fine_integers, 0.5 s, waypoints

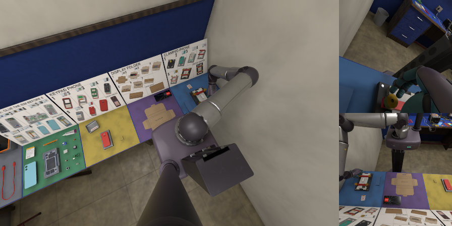R 301 -389 57, -3 1 -100, -96 26 4, 33, tips 17 24 124, 24 72 125, 6 71 125, -10 42 57, -22 41 52. Base. Camera -6 129 932, 33 -14 -93, -39 -92 0
30087,-38855,5684,18953,-24834,-498,3259,1682,2395,12432,2392,7182,12541,579,7126,12502,-1025,4228,5743,-2218,4111,5196,0,0,0

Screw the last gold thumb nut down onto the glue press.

29984,-38604,5654,29913,-8628,-154,3882,1599,1932,12429,2353,7467,12541,566,7336,12497,-1023,3936,6472,-2089,3831,5743,-4,-4,0
